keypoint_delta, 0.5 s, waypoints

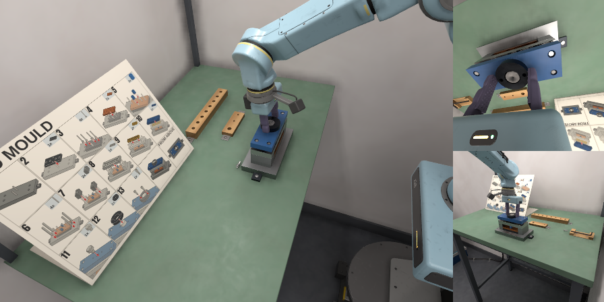R 73 457 528, 15 99 -8, -46 0 -89, 55. Camera 570, -5 71 70, 100 6 0

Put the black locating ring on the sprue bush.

R497483499490499479512499521
